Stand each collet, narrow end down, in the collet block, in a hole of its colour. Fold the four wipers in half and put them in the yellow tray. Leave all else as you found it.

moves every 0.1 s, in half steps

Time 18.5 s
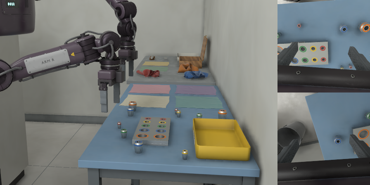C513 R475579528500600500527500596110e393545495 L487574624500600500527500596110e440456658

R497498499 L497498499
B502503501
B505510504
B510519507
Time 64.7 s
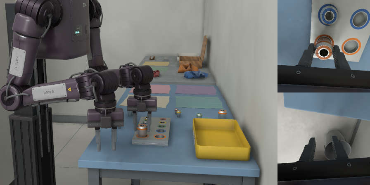C513 R473608504500600501599500511035e393572538 L503614563500600500599500490040e453573637

L499508503
L499504503
hold
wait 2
L499498503500500500515
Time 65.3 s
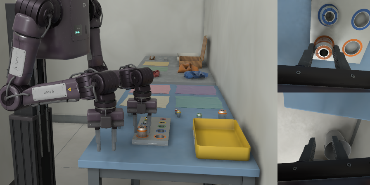C513 R473608504500600501599500511035e393572538 L503615563500600500599500490040e453573638

hold
hold
hold
hold
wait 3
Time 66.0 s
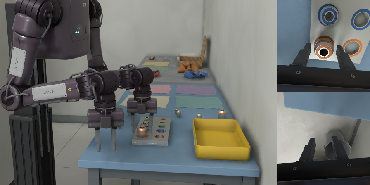C513 R473608504500600501599500511035e393572538 L503615563500600500599500490055e453573637

L499476503500500500480
L494454506
L479462531
L461486560
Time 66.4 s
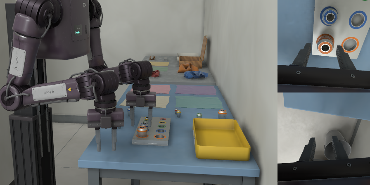C513 R473608504500600501599500511035e393572538 L501608566500600500599500490055e452574640

L450502576
L447508580
L447512580
L448512577500498500500
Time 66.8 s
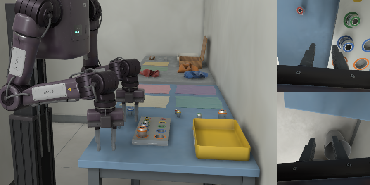C513 R473608504500600501599500511035e393572538 L490610583500600500599500490035e442574657

L453510571
L456508564e467482569
L465508552
L475506538
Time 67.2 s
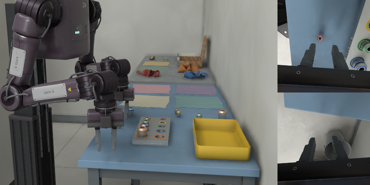C513 R473608504500600501599500511035e393572538 L480612597500600499600500491035e433571673

L486502520
hold
hold
hold
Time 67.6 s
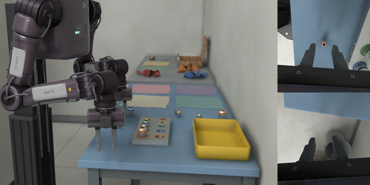C513 R473608504500600501599500511035e393572538 L479612599500600500600500491035e432569675

hold
L498500501
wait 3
L498514501
L498528501
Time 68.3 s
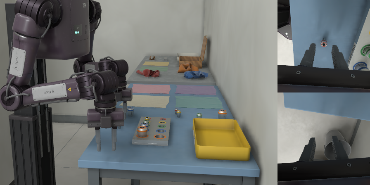C513 R473608504500600501599500511035e393572538 L479614599500600500600500491035e431569675

L499534503
L499530503
L498518501
hold
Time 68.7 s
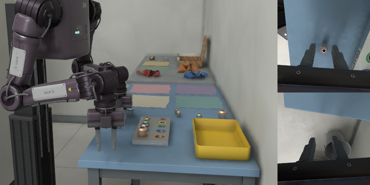C513 R473608504500600501599500511035e393572538 L479620599500600500600500491035e429569674

L499500503
L499500503500500500474
hold
L498498501
hold
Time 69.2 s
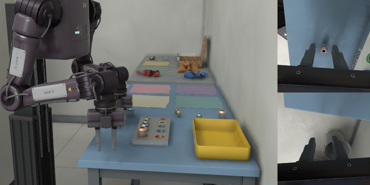C513 R473608504500600501599500511035e393572538 L479620599500600500600500491030e429569674

hold
hold
hold
hold
L498478501
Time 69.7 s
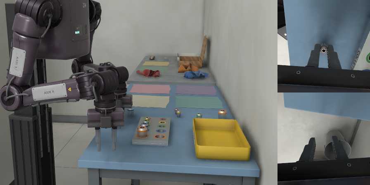C513 R473608504500600501599500511035e393572538 L479620599500600500600500491016e429569674

L501458504
L525458517
L548470530
L561484536
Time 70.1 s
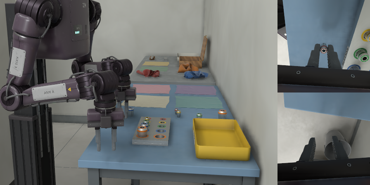C513 R473608504500600501599500511035e393572538 L484612603500600500600500491016e429570672

L567494540502502499500
L570498543
L570500543
L564500539
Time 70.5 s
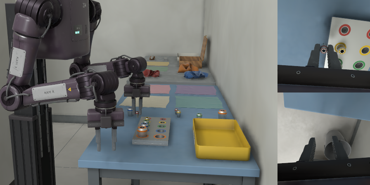C513 R473608504500600501599500511035e393572538 L500611612499600500599501490016e429572664

L557498535
L541504528
L527510518
L512508511
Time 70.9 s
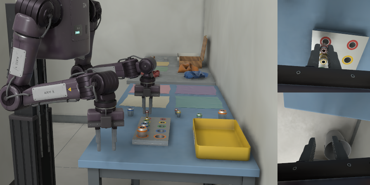C513 R473608504500600501599500511035e393572538 L510613618500600500599500490016e432574660

L501502504
hold
hold
L498502501
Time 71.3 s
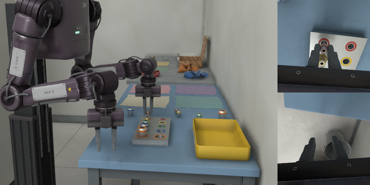C513 R473608504500600501599500511035e393572538 L510613618500600500599500490016e432574659

L500506500
L498510501
L498512501
L498512501499498498500
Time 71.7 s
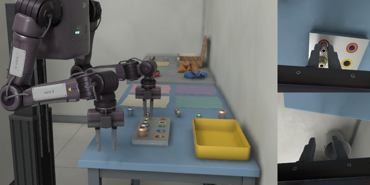C513 R473608504500600501599500511035e393572538 L510616618500600500599500490016e431574659

L499512503
L499510503
L498506501
L498502501
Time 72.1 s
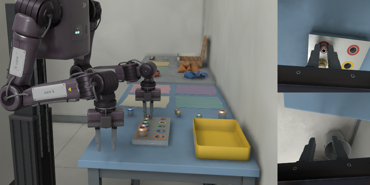C513 R473608504500600501599500511035e393572538 L510618618501600500600499491016e431573659

hold
hold
L498498501500500500515
hold
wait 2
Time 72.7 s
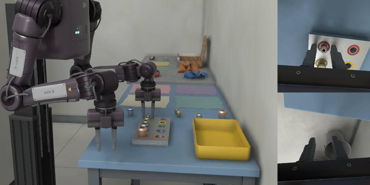C513 R473608504500600501599500511035e393572538 L510618618500600500600500491031e431573659

hold
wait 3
L498476501
L496454506500500500520
L480458528
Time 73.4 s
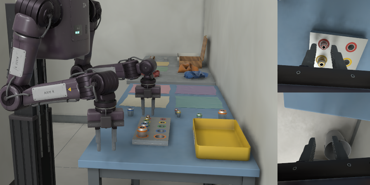C513 R473608504500600501599500511035e393572538 L510613618501600500600499490031e431573660

L461474552e457488523
L448488564e435480525
L445496572e423474516
L443500575499500503500e418468503
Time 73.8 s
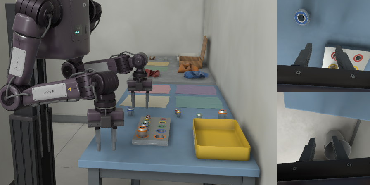C513 R473608504500600501599500511035e393572538 L500609632501600500600499491051e417569664

L446500570e423466493
L458500555e439472489
L471502538502500499500e460482488
L486500520e481492494
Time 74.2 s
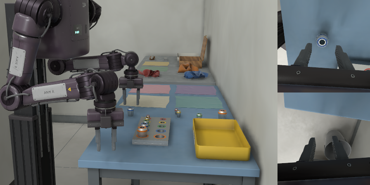C513 R473608504500600501599500511035e393572538 L491609644500600499600500490051e403563661

Le496498501
hold
hold
L498518501
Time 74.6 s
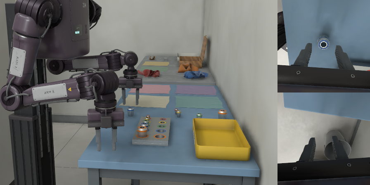C513 R473608504500600501599500511035e393572538 L490609645500600500600500490051e403563661

L496534501
L496540501
L498536501
L500522500
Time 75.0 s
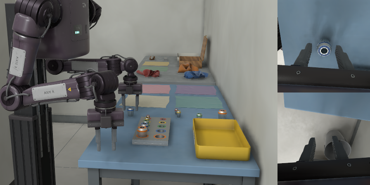C513 R473608504500600501599500511035e393572538 L490617645500600500600500490051e402562658

hold
hold
L496498501500500500472
hold
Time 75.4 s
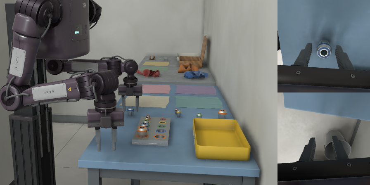C513 R473608504500600501599500511035e393572538 L490618645500600500600500490051e402562658

hold
hold
hold
hold
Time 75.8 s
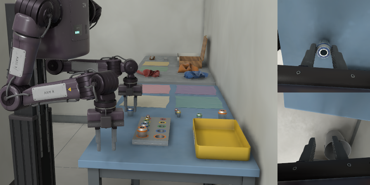C513 R473608504500600501599500511035e393572538 L490618645500600500600500490032e402562658

hold
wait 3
L498476501
L499450498
L506438485
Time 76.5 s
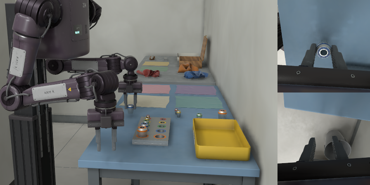C513 R473608504500600501599500511035e393572538 L490613644500600500600500490032e402562660

L514440468
L525462445
L535488424
L539498417
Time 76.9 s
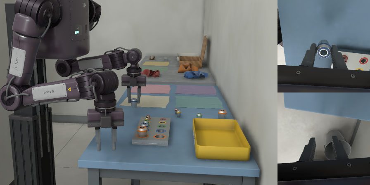C513 R473608504500600501599500511035e393572538 L496605633500600501600500490032e415567666

L538498415e581528491
L536498415497500499500e578524479
L536498415
L536498415
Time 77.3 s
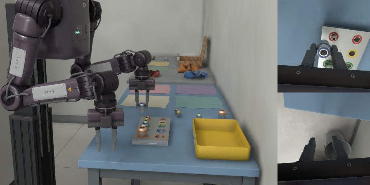C513 R473608504500600501599500511035e393572538 L505605614500600500600500491032e433573663

L536498415
L538498415
L539498417
L537496417
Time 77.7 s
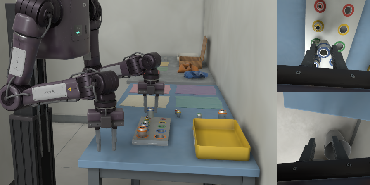C513 R473608504500600501599500511035e393572538 L514605595500600500600500490032e447575651

L535498418
L531504426
L526512440
L516524467
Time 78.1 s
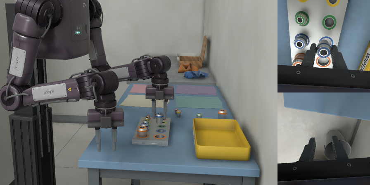C513 R473608504500600501599500511035e393572538 L521607579500600500600500490032e458573639

L505532490
L499522503
hold
hold
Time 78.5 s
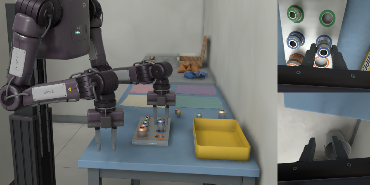C513 R473608504500600501599500511035e393572538 L522611577500600500600500490032e457573638

hold
L499502503
L499506503
L499508503
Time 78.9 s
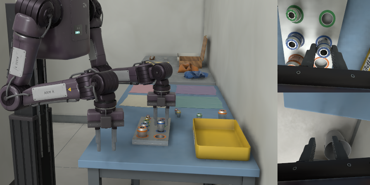C513 R473608504500600501599500511035e393572538 L522612577500600500600500490032e457573638

L499510503
L499512503
L499512503
L499508503
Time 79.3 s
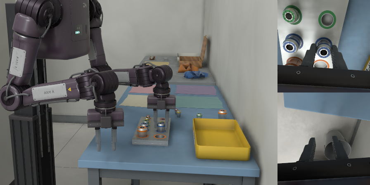C513 R473608504500600501599500511035e393572538 L522615577500600500600500490032e456573638

L498504501
L498502501
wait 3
L499498503500500500514
hold
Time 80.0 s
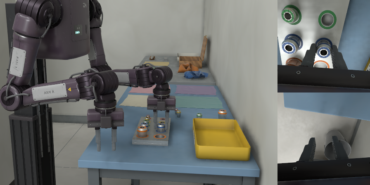C513 R473608504500600501599500511035e393572538 L522616577500600500600500490032e456573638

hold
hold
hold
hold
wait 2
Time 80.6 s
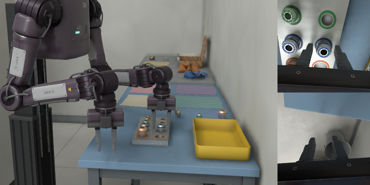C513 R473608504500600501599500511035e393572538 L522616577500600500600500490046e456573638

L497476503
L500456506
L521460523
L540476543
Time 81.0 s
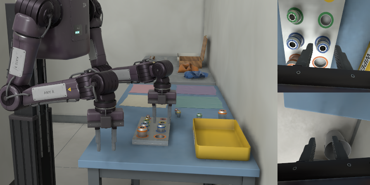C513 R473608504500600501599500511035e393572538 L524609579500600500600500490046e458573638

L553488556
L557498561
L558502563
L560502562
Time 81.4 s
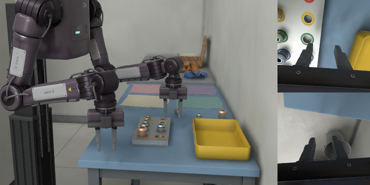C513 R473608504500600501599500511035e393572538 L537609592499600500600500490046e461572639

L559502560501500497500
L559502560
L560502562
L560502562
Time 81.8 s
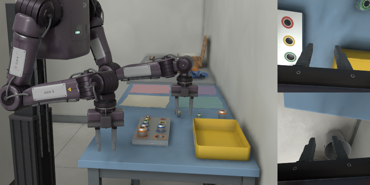C513 R473608504500600501599500511035e393572538 L550609605500600500600500490046e467570639

L557500561
L557500561
L553502556
L547500549
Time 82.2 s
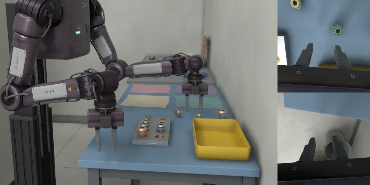C513 R473608504500600501599500511035e393572538 L563610619500600500600500490046e476567640

L537500540
L527500529
L513498514
L504496505
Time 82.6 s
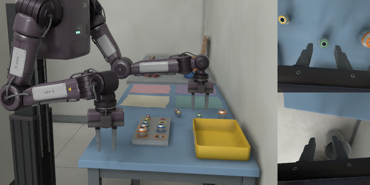C513 R473608504500600501599500511035e393572538 L570610625500600500600500490046e480564641

hold
hold
L496516499
L496534499
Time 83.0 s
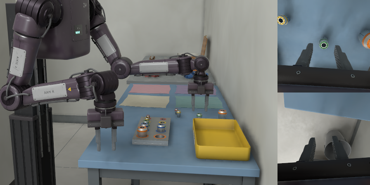C513 R473608504500600501599500511035e393572538 L569613625500600500600500490046e480564642

L498540501
L498534501
L498520501
hold
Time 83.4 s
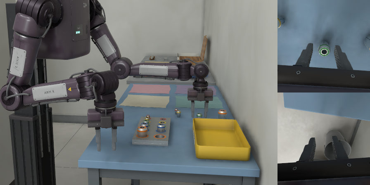C513 R473608504500600501599500511035e393572538 L569619625500600500600500490046e480564642

hold
L498496501500500500470
L498498501
hold
hold
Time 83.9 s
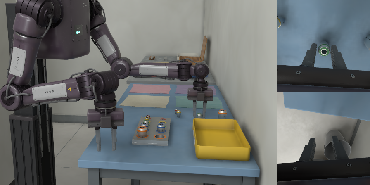C513 R473608504500600501599500511035e393572538 L570619625500600500600500490026e480564642

hold
hold
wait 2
L498476501
L493456498
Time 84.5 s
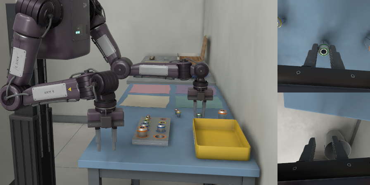C513 R473608504500600501599500511035e393572538 L570617625500600500600500490025e480564642

L473456482
L450470465
L436482455
L431494452
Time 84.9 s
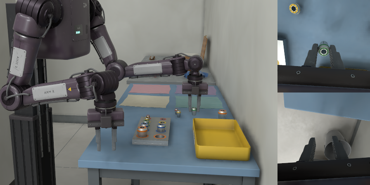C513 R473608504500600501599500511035e393572538 L560610618501600500600499490025e473568641

L430500450499500503500
L432498451
L432498451e465512508
L429500453
